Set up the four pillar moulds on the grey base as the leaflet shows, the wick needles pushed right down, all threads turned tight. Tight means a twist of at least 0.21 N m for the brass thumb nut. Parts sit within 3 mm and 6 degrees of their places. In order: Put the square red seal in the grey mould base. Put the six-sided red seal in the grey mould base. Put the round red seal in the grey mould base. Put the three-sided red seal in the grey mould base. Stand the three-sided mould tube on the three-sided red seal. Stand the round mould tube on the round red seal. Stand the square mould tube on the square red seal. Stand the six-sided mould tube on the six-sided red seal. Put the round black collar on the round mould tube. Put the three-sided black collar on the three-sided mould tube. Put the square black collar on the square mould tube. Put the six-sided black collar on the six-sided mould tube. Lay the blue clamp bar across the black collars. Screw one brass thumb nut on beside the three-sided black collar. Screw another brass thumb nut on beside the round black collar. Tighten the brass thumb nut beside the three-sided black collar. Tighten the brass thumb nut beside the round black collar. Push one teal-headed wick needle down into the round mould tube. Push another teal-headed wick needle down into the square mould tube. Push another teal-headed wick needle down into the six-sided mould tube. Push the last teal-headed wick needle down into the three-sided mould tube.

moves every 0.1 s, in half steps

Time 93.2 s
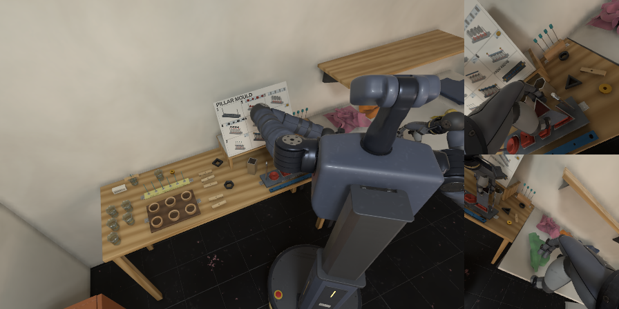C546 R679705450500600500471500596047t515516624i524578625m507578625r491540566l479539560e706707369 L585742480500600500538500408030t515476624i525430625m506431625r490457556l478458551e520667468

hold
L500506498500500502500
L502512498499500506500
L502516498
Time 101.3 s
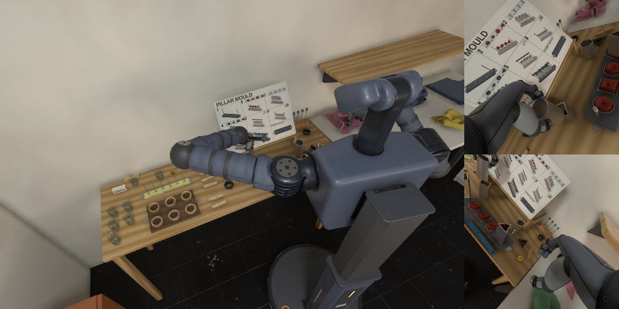C546 R632705479500600500433500574047t515516624i524578625m507578625r491540566l479539560e691707418 L503724467500600500480500402039t514480624i524426625m506425625r490457556l478458551e451644386

B500500559
B500500549
L502500501 B500500538
R503500499 B500500525
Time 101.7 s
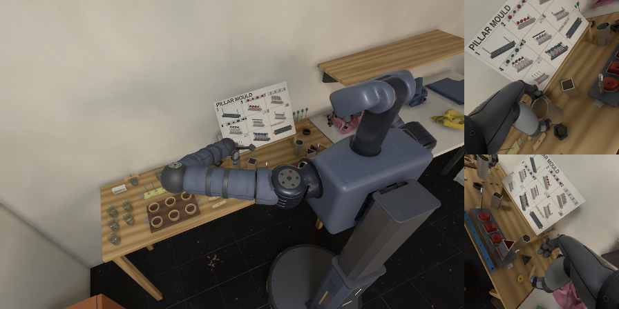C546 R613705484500600500422500563047t515516624i524578625m507578625r491540566l479539560e681707433 L487724453500600500496500400039t514480624i524426625m506425625r490457556l478458551e448645364

L503498504 B500500511
R504502500 L504498505500502500500
hold
hold
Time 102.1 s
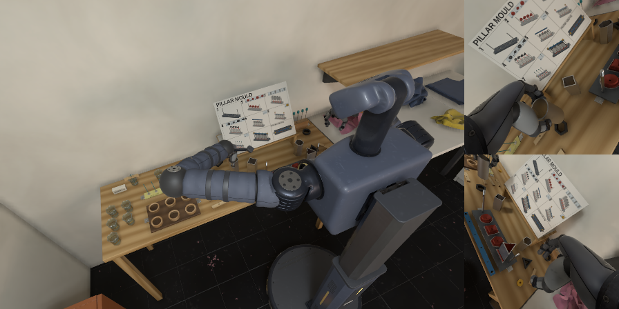C546 R611705485500600500421500561047t515516624i524578625m507578625r491540566l479539560e680707434 L486724451500600500497500400039t514480624i524426625m506425625r490457556l478458551e448644362

R500498500
hold
hold
hold
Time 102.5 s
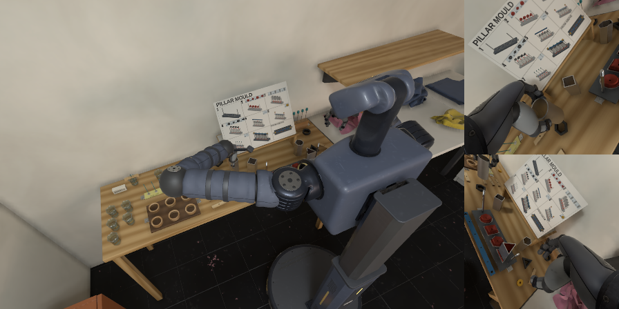C546 R611705485500600500421500562047t515516624i524578625m507578625r491540566l479539560e680707434 L486724451500600500497500400039t514480624i524426625m506425625r490457556l478458551e448644362

L536482505500506500500
L573462511500512500500
L598450515500514500500
L609446516500516500500e515468566
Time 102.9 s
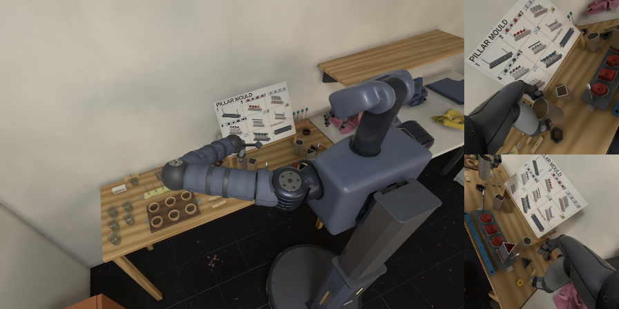C546 R611705485500600500421500562047t515516624i524578625m507578625r491540566l479539560e680707435 L499718453500600500490500401039t514480624i524426625m506425625r490457556l478458551e449642369

L613444516500518500500
L612444518500518500500
L614452519500518500500
L612470515500518500500e544474588
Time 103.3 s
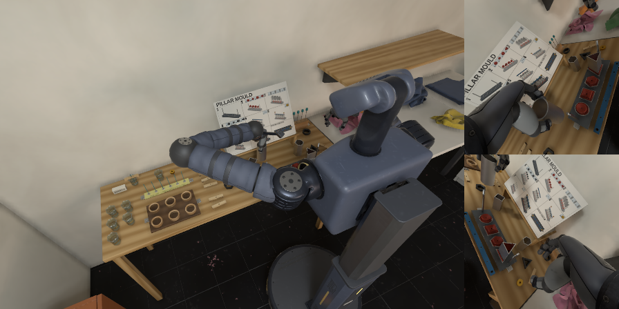C546 R611705485500600500421500562047t515516624i524578625m507578625r491540566l479539560e680707434 L523706457500600500477500403039t514480624i524426625m506425625r490457556l478458551e455635386

L587524511500514500500e542506580
L556576509500508500500e527546561
L525598504e514568539
L504596500e509568522
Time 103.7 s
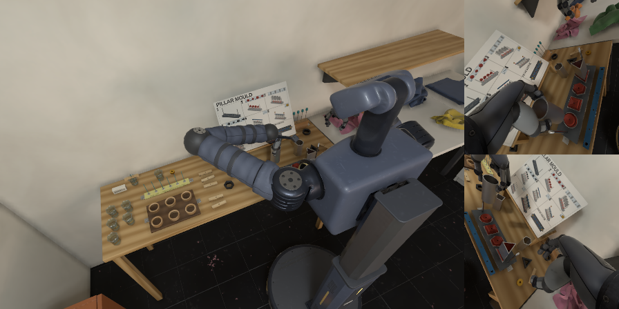C546 R611705485500600500421500562047t515516624i524578625m507578625r491540566l479539560e680707435 L537718459499600500470499405039t514480624i524426625m506425625r490457556l478458551e462642400

Re501498498 L498590499
L499586497
L501576498
L500562500
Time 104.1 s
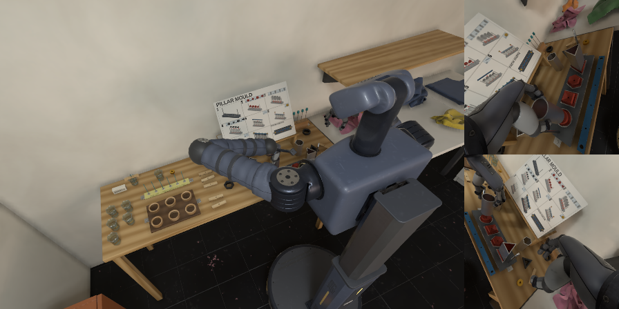C546 R611705485500600500421500561047t515516624i524578625m507578625r491540566l479539560e680707435 L537737459500600500470500405039t514480624i524426625m506425625r490457556l478458551e463656402

L500538500
L498514499
L498502499500502500500
hold
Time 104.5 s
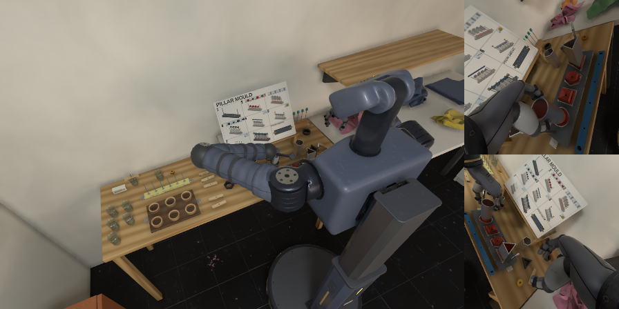C546 R611705485500600500421500562047t515516624i524578625m507578625r491540566l479539560e680707435 L537742459500600500469500405039t514480624i524426625m506425625r490457556l478458551e464660402

L500500500500500500500
hold
hold
L500498500
hold
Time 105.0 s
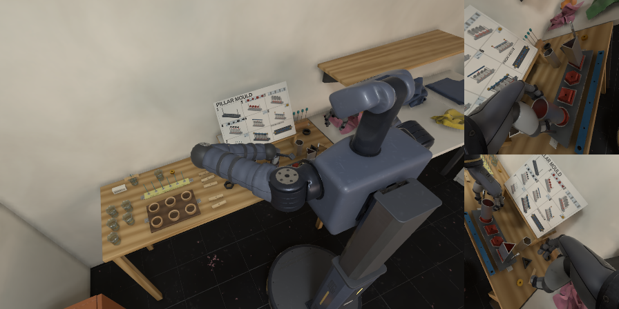C546 R611705485500600500421500562047t515516624i524578625m507578625r491540566l479539560e680707435 L537742459500600500469500405039t514480624i524426625m506425625r490457556l478458551e464660402

L501506498
L501514498501500498500e502506501
L501516498
L500514500
